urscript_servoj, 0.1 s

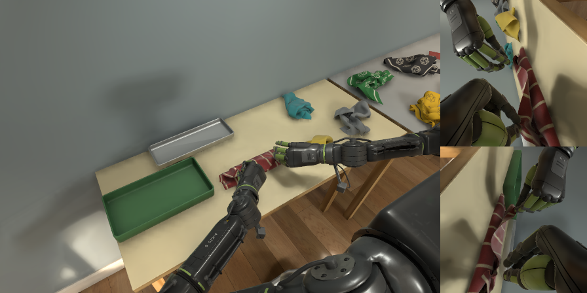R joints 36 46 -70 125 -3 -40 0, 452 -59 843, 80 -1 -60, 15 97 18, 2, tips 14 41 126, 22 57 127, 4 59 128, -14 61 125, -32 62 112. L joints 35 52 -68 124 -2 -32 -4, 460 92 840, 83 0 -56, -9 99 -14, 0, tips 12 -42 122, 17 -53 124, 7 -45 63, -10 -43 56, -22 -41 51. Torso joints 381. Base. Camera 53 390 1515, 59 -32 -74, -50 -87 -2
servoj([0.6258, 0.8071, -1.2193, 2.1897, -0.0491, -0.7049, 0.0059]) # right
rq_move(250) # right
set_thumb([0.014, 0.041, 0.126]) # right
set_index([0.022, 0.057, 0.127]) # right
set_middle([0.004, 0.059, 0.128]) # right
set_ring([-0.014, 0.061, 0.125]) # right
set_little([-0.032, 0.062, 0.112]) # right
servoj([0.6074, 0.9135, -1.1918, 2.1713, -0.0265, -0.5653, -0.0663]) # left
rq_move(255) # left
set_thumb([0.012, -0.042, 0.122]) # left
set_index([0.017, -0.053, 0.124]) # left
set_middle([0.007, -0.045, 0.063]) # left
set_ring([-0.010, -0.043, 0.056]) # left
set_little([-0.022, -0.041, 0.051]) # left
set_torso([0.381])
set_base([0.000, 0.000, 0.0000])

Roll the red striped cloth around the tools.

servoj([0.6403, 0.8221, -1.1941, 2.2313, 0.0454, -0.7569, 0.0536]) # right
rq_move(40) # right
set_thumb([0.015, -0.003, 0.125]) # right
set_index([0.022, 0.097, 0.125]) # right
set_middle([0.004, 0.094, 0.126]) # right
set_ring([-0.013, 0.094, 0.123]) # right
set_little([-0.028, 0.095, 0.107]) # right
servoj([0.6068, 0.9173, -1.1907, 2.1710, -0.0254, -0.5616, -0.0656]) # left
set_thumb([0.018, -0.062, 0.113]) # left
set_index([0.021, -0.032, 0.113]) # left
set_middle([0.006, -0.044, 0.063]) # left
set_ring([-0.010, -0.044, 0.055]) # left
set_little([-0.021, -0.041, 0.051]) # left
set_base([0.000, 0.000, 0.0002])
